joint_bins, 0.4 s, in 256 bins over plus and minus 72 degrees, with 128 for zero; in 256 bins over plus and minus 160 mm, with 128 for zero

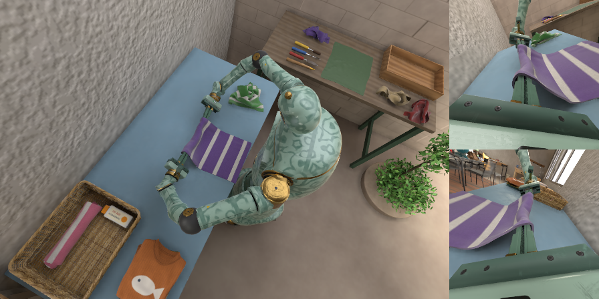R joints 97 41 -135 82 11 66 168, 503 -125 96, 0 98 -18, 83 10 55, 4. L joints 93 43 -127 80 3 65 173, 507 125 97, -1 -98 -17, -83 10 -56, 3. Torso joints 275. Base. Camera 268 528 1148, 5 -44 -90, -93 -36 12

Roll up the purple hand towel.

128 120 122 120 128 122 136 0 134 116 110 120 139 125 128 2 128 128 128 128
